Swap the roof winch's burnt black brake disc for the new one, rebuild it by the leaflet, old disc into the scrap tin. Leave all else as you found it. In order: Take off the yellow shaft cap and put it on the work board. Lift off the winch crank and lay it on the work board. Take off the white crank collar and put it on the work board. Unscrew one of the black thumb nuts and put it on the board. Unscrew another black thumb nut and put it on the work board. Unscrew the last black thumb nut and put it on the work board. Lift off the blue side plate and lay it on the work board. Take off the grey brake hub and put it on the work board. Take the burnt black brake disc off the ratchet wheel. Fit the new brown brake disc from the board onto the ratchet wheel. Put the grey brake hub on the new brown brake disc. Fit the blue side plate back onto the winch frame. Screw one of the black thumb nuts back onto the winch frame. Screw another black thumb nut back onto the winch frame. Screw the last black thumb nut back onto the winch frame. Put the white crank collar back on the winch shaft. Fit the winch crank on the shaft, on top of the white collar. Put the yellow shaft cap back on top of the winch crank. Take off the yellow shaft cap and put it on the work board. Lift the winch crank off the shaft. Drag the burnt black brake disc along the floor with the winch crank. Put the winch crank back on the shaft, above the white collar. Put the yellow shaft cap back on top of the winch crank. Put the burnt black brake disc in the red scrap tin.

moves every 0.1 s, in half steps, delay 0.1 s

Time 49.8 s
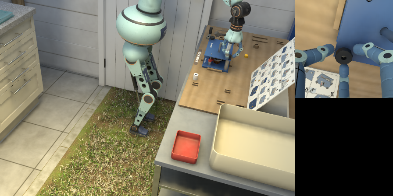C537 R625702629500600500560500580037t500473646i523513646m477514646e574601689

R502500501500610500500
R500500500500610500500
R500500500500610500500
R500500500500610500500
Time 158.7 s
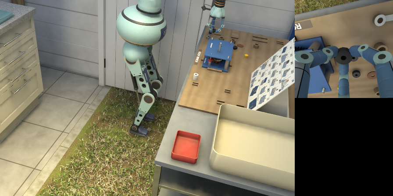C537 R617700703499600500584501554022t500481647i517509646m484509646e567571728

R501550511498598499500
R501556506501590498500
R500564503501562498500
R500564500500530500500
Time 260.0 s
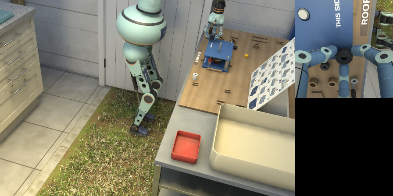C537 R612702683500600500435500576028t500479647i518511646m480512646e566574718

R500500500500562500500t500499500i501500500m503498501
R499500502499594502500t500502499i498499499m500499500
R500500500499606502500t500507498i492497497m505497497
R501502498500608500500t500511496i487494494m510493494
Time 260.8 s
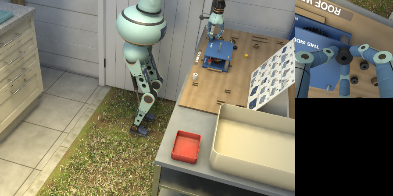C537 R612702683500600500553500585022t500482646i517509646m484511646e566574718

R500500500500610500500
R501500498500610500500
R501500498500610500500
R501500498498610499500
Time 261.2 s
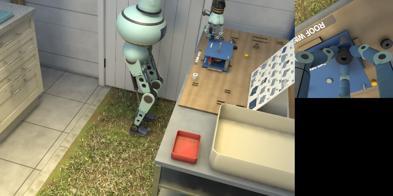C537 R612702684500600500598500519022t500482646i517509646m484512646e566574718

R500500500497610500500
R500500500499612502500m510490494
R501500498500610500500
R500500497500608500500
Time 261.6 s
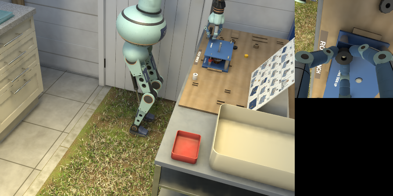C537 R612702684500600500580500440022t500482646i517509646m484511646e566574718

R498500499500610500500
R500500500500612500500
R500500500499610502500
R498500499499610502500
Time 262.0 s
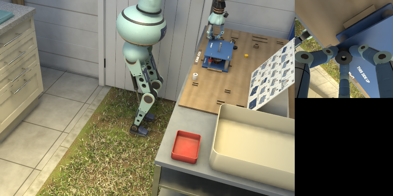C537 R612702684500600501510501401022t500481647i517509646m484511646e566574718

R498500499497610500500
R500500500497610500500
R500500500500610500500
R500500500500610500500
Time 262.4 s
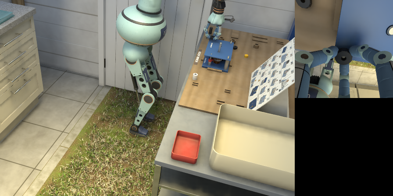C537 R612702683500600500442500418022t500481647i517509646m484510646e566574718

R500500500499612502500
R500500500499610502500
R500500500500610500500
R500500500500602500500
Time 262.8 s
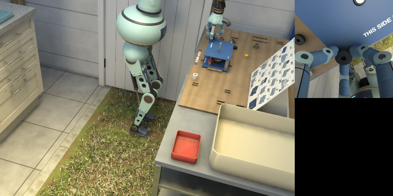C537 R612702683500600500400500498022t500481647i516509646m483511646e566574718

R500500500499564502500
R500500500499522502500t500512494i487491493m511492494
R500500500500504500500t500511495i489492495m509493496
Rt500509496i491493496m506494497
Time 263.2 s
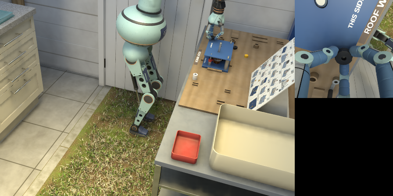C537 R612702683500600500411500546022t500481646i516509646m483511646e566574718

hold
Rt500507498i493495497m505495498
R500500500500498500500t500502499i497498499m502498499
R500500500500496500500t500499500i501501500m499501500
R500500500500492500500t500497500i503502500m497502500
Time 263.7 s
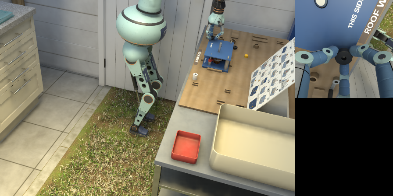C537 R612702683500600500411500546023t500481647i517509646m483511647e566574718

R500500500500484500500t500495500i504502500m496502500
R500500500500450500500t500493500i505503500m495502500
R500500500500414500500t500495500m497501500
R500500500500400500500t500498500
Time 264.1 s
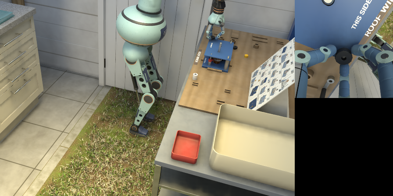C537 R612702683500600500404500527033t500476647i521512647m479513647e566574718

R500500500501396498500
R500500500501398498500
R500500500500398500500
R500500500500396500500
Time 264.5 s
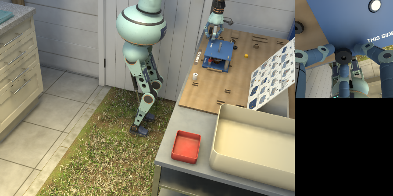C537 R612702683500600500412500453037t500474647i523513647m478514647e566574718

R500500500500396500500
R500500500500398500500
R500500500502398501500
R500500500502398501500
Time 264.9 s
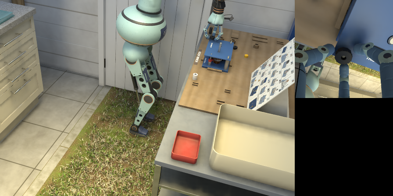C537 R612702683500600499470500404037t500474647i523513647m478514647e566574718

R500500500501396498500
R500500500501396498500
R500500500500396500500
R500500500500396500500
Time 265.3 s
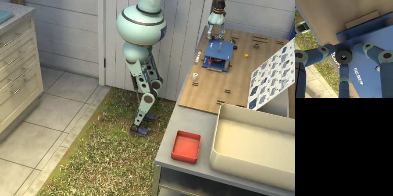C537 R612702683500600500546500411037t500474647i523513647m478514647e566574718

R500500500502398501500
R500500500502398501500
R500500500500396500500
R500500500501398498500
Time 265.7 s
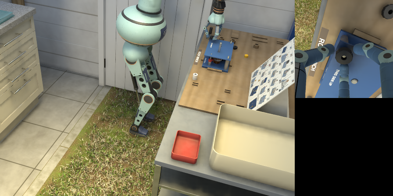C537 R612702683500600500595500469037t500474647i523513647m478514647e566574718

R500500500501396498500
R500500500500396500500
R500500500500396500500
R500500500500396500500
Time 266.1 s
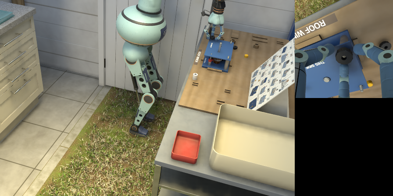C537 R612702683500600500589500545037t500474647i523513647m478514647e566574718

R500500500500398500500
R500500500500396500500
R500500500500396500500
R500500500500396500500
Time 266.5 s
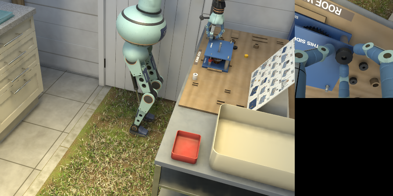C537 R612702683500600500532500595037t500474647i523513647m478514647e566574718

R500500500500398500500
R500500500501396498500
R500500500501404498500
R500500500500440500500
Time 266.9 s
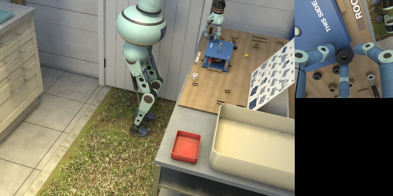C537 R612702683500600500456500590037t500474647i523513647m478514647e566574718

R500500500
hold
hold
Rt500506500i495497500m504497500
hold
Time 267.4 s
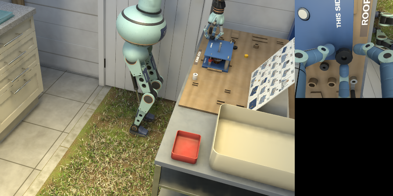C537 R612702683500600500434500575037t500474647i523513647m478514647e566574718

R500500500500502500500t500506500m504497500
R500500500500506500500t500506500i495497500m504497500
R500500500500516500500t500501500i495497500m504497500
R500500500500530500500i495497500m501500500
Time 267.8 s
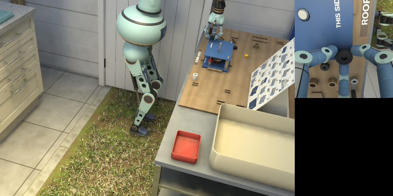C537 R612702683500600500435500576027t500479647i519511647m481511647e566574718

R500500500500562500500t500506497i495497497m505497497
R500500500500592500500t500510496i491496495m509494495
R500500500500606500500t500511496i488496494m511491494
R500500500499610502500t500511495i486495493m512491493
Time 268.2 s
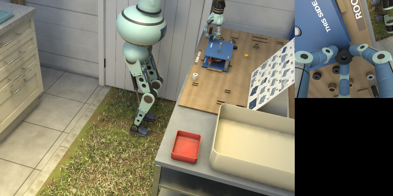C537 R612702683500600500474500596023t500481647i517508647m483511647e566574718

R502500501499612502500t500511495i485495493m513490493
R502500501500612500500m513489493
R500500500500608500500
R501500498500608500500m512489493
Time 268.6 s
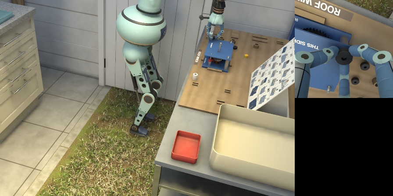C537 R612702683500600500554500584022t500482646i517508646m484511646e566574718

R503500500500610500500
R501500498500610500500
R501500498499610502500i485496493
R501500498499612502500
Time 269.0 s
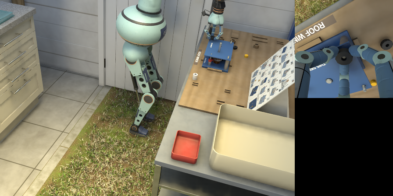C537 R612702684500600500598500519022t500482646i517508646m483511646e566574718

R501500498498610499500
R500500497498610499500
R500500497500610500500
R500500497500612500500
